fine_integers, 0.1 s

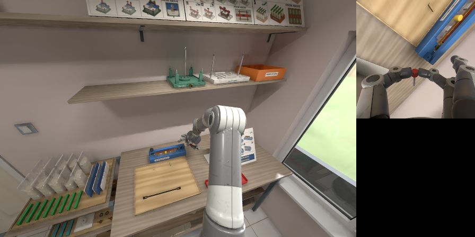R 691 -177 166, 31 6 -95, 77 58 29, 11, tips 0 -19 157, 30 95 176, 0 14 160, -30 106 171. Base. Camera 26 131 885, 81 -25 -53, -29 -96 0
69060,-17695,16559,13126,25632,2903,1054,0,-1939,15708,3034,9513,17644,0,1445,16004,-3034,10646,17134,0,0,0

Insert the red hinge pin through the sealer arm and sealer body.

69347,-16706,16371,9933,26879,4400,0,0,-1164,15321,3034,9478,17660,0,188,15381,-3034,10774,16993,-3,-1,-4
